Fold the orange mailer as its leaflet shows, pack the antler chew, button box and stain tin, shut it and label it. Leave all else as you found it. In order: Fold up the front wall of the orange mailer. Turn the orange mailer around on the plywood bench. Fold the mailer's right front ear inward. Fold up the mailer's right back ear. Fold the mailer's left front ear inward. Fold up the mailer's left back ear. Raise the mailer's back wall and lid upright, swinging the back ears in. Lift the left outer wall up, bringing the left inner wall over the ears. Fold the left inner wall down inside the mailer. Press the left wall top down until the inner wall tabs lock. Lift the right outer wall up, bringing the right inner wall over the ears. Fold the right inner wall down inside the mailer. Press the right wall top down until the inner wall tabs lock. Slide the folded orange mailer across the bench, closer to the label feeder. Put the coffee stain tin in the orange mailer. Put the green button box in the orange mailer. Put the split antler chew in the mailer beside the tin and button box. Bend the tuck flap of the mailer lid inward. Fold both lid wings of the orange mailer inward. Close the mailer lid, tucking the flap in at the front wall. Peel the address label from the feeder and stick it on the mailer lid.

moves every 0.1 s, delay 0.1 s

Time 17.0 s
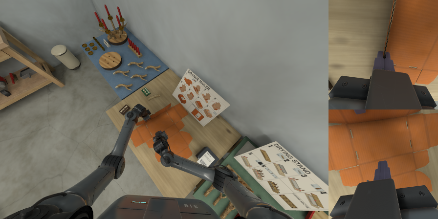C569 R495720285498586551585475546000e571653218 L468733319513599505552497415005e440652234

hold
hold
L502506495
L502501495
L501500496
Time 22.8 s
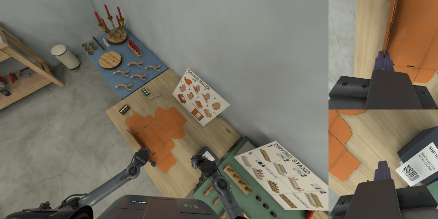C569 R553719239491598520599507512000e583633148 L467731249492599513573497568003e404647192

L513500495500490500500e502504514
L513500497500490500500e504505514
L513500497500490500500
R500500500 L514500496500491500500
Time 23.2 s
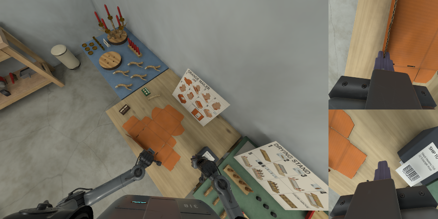C569 R553719239491598520599507512000e583633148 L472730247490599511562497579003e406649197

L514500496500491500500
L514500498500491500500
L513500498500491500500
L516500498500489500500
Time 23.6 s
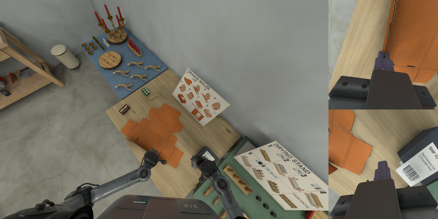C569 R553719239491598520599507512000e583633148 L479730245489599510550497587003e411651201

L521500498500486501500
L526500499500483501500
L527499500500483500500
L526499500500484500500
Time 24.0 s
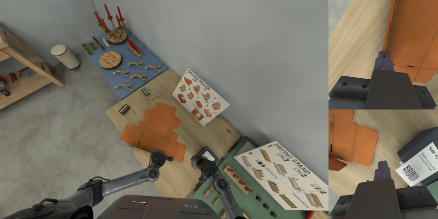C569 R553719239491598520599507512000e583633148 L489730245487599507527497596003e422654208

L525500501500484500500
L524500503500485500500
L522500503500486500500
L520501503500487500500
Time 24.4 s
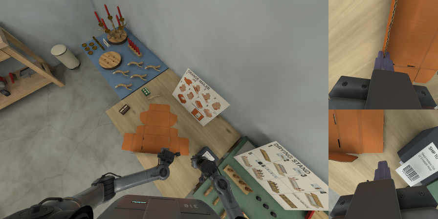C569 R553719239491598520599507512000e583633148 L500730246485599504503497600003e434656211

L519504504500488500500
L516506504500491500500
L508504502500495500500
hold
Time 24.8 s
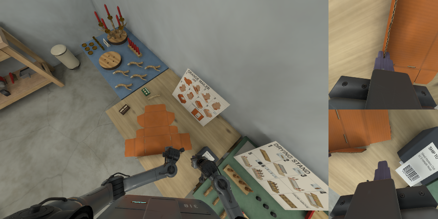C569 R553719239491598520599507512000e583633148 L506732247486599502489497599003e443655210

hold
hold
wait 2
R499500500
R499500501
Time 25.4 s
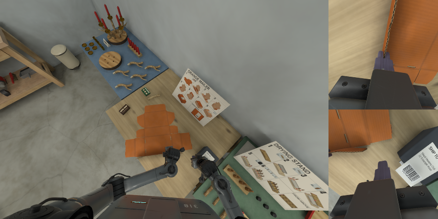C569 R553719239491598520599507512000e583633148 L506732247486599502489497599003e443655209

hold
hold
L499501499500500501533
hold
hold
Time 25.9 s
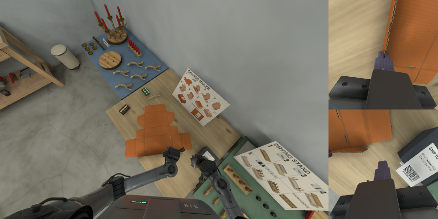C569 R553719240491598520599507512000e583633148 L506732247486599502489497599003e443655209

hold
hold
hold
hold
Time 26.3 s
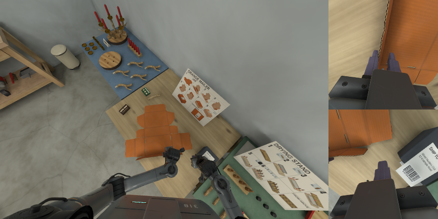C569 R553719240491598520599507512000e583633148 L506732247485599502489497599036e443655210

hold
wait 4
L500499501500500500540
L498486501500501500540
L496469501499504500540
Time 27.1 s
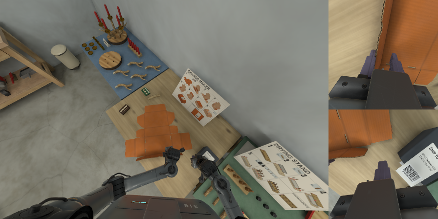C569 R553719239491598520599507512000e583633148 L506731247485599502489497599036e441655212

L494471501498514499540
L493486500496526498540
L492496498495533497540
L492498498495534497530
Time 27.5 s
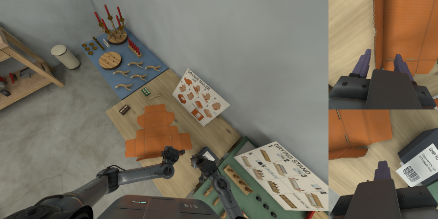C569 R553719240491598520599507512000e583633148 L504722247488599501518501598071e432655216

L491499500496535497500
L490499501497535496500
L490499499497534496500
L490500499498535497500
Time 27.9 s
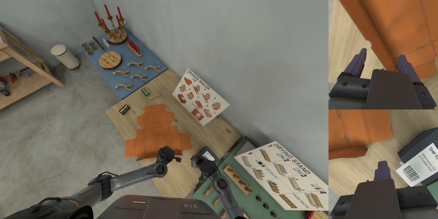C569 R553719240491598520599507512000e583633148 L499721247494600500566504575091e425655208

R500500500 L491500500499535497500
L490500500499534496500
L490499499499534496500
L490499499500535497500
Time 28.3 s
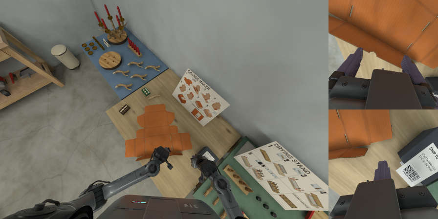C569 R553719240491598520599507512000e583633148 L495721247499600500595500531094e421653198

L491500501501535497500
L490500501501534496500
L490499499501534496500
L491499499502535496500
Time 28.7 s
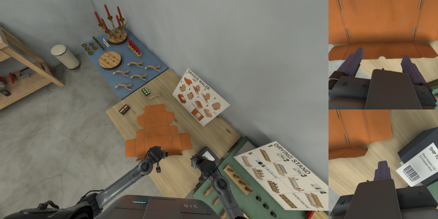C569 R553719240491598520599507512000e583633148 L491721247505600500597495478094e419651189

L491499500502535496500
L490499500503534497500
L491500500504534497500
L490500500504535496500
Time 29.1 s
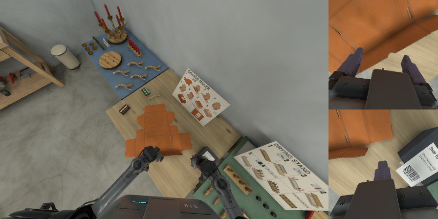C569 R553719239491598520599507512000e583633148 L486720246510599500572492431094e420649181

L491500500504534496500e507497489
L493501500504534496500e504499495
L492508501504530497500e498500502
L492517501504523497500
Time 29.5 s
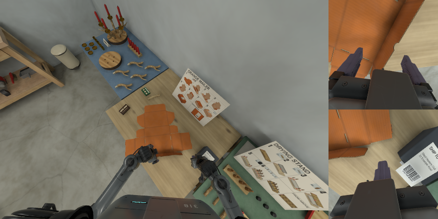C569 R553719239491598520599507512000e583633148 L483721247516599499527495404094e421648179

R483502498 L495530502502514498500
R461504496 L498542504
R449505494 L497541513
R447506493 L496530522501500500500
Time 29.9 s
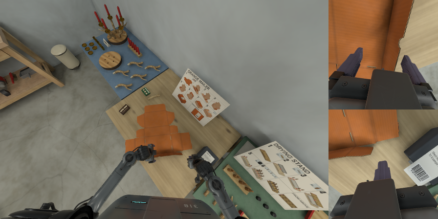C569 R542720238491598520599507512000e587636154 L481736248518598498510496401094e416650189

R455515493 L498519521
R465528495 L498512512
R478540497 L499510504
R491547498 L500510501
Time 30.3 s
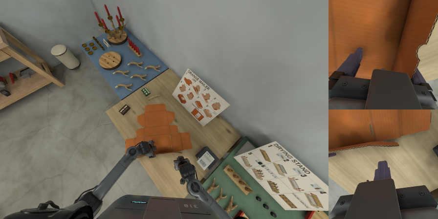C569 R524730236491598520599507512000e581643162 L480744255518598499510497401094e418652195

R500535500 L500509499
R502514500
L500508499
hold
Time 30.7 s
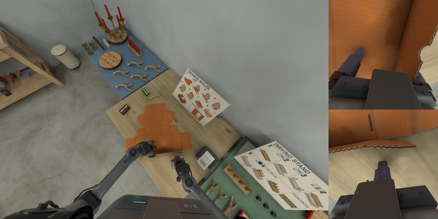C569 R523742236491598520599507512000e577645164 L480745256518598502510500400093e416652195

hold
hold
R501499501
R502499502
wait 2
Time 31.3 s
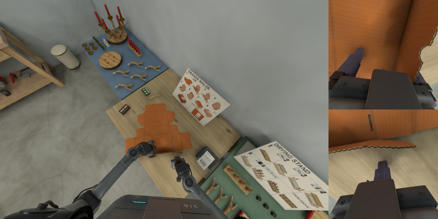C569 R523742236491598520599507512000e578645164 L480745256518598502510500400093e416652195

hold
R511500508499501501500
R520500517498501503500
R521499524498501503500
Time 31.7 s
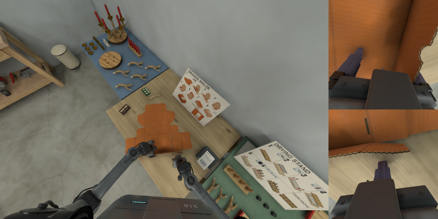C569 R527742240489598519599509511000e578645163 L480745256518598502510500400093e416652195

R516499528498500503500
R510500530497499504500
R504500529497499505500
R494499529497500505500
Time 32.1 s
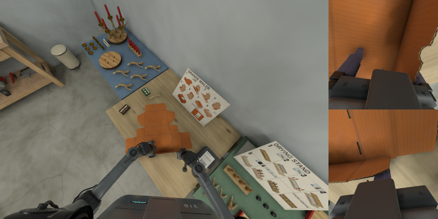C569 R532742252483597515598516511000e572648169 L480745256518598502510500400093e416652195

R487499528497500504500
R478499525498500503500
R472500518498500502500
R471500509499500502500
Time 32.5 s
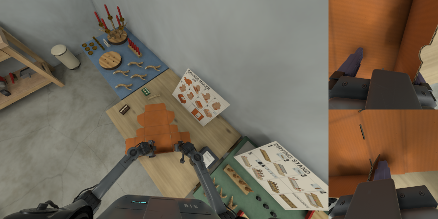C569 R523742262478597511597521510000e563652179 L480745256518598502510500400093e416652195

R474499503499499501500
R475500495499499501500
R474500489499500502500
R478500480
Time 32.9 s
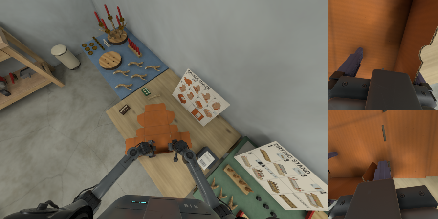C569 R511742260476597509597523510000e560653180 L480745256518598502510500400093e416652195

R483500476499500501500
R491500483
hold
hold
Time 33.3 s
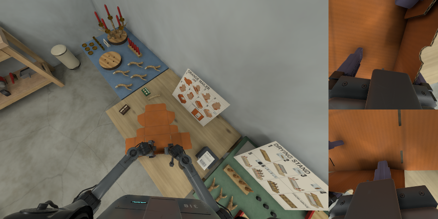C569 R507741254475597508597524510000e561652177 L480745256518598502510501400094e416652195

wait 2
R501501499
R509501511500500499500
R518501523501500499500
R526500524502500499500
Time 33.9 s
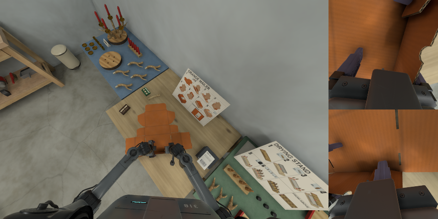C569 R510742259476597509597523510000e560653180 L480745256518598502510501400093e416652195

R530499514
R534500503501500498500
R534500499501500497500
R533500511498500493500
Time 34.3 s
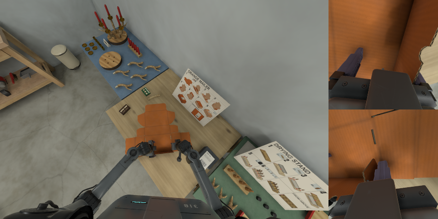C569 R524742262479597510597520510000e563652178 L480745256518598502510500400093e416652195

R530500528496500488500
R528499537495501485500
R526500535494501486500
R518500539495500490500
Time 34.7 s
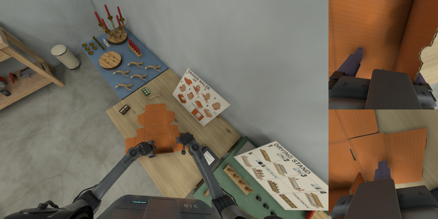C569 R537742275498600503600502509000e567655194 L480745256518598502510500400093e416652195

R509500543497500494500
R501501545
R498501542
R498500527
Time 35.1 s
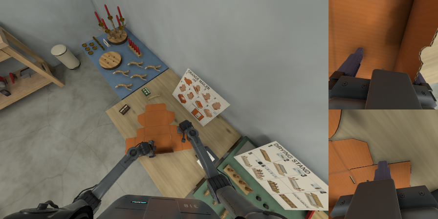C569 R538742294503600500600497509000e564655215 L480745256518598502510500400093e416652195

hold
hold
hold
hold
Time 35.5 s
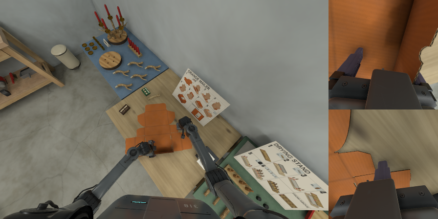C569 R538742296503600500600497509000e563654217 L480745256518598502510500400093e416652195

hold
hold
R501501500
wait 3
R499506501
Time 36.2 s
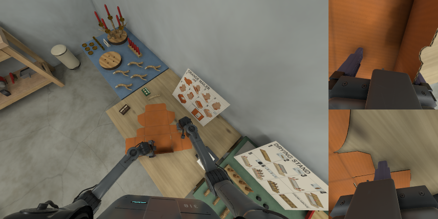C569 R538743296503600500600497509000e563654217 L480745256518598502510500400093e416652195

R496511501
R493508501
R492502501
R491500500
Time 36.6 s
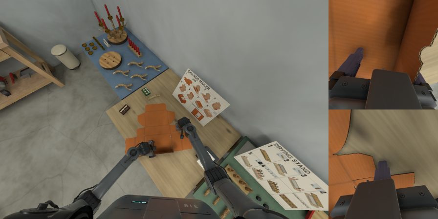C569 R536746297503600500600497509000e562654219 L480745256518598502510500400093e416652195

R491499499
R494496499500499500500
R495491499
R493487499
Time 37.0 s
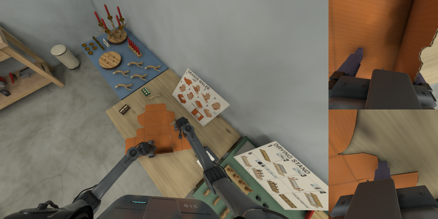C569 R534744296504600500599496509000e561654218 L480745256517598502510500401093e416652195

R492486499500499502500
R491484498500499503500
R488483498500500504500
R484483497499500506500
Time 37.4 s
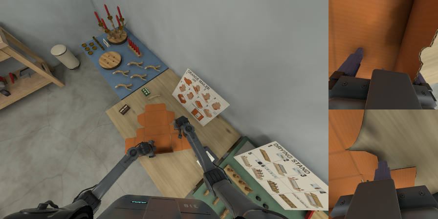C569 R532738296502600501600498509000e560654215 L480745256517598502510500401093e416652195

R480483497499499507500
R475486496499499508500
R471490496499500508500
R469494497499500506500
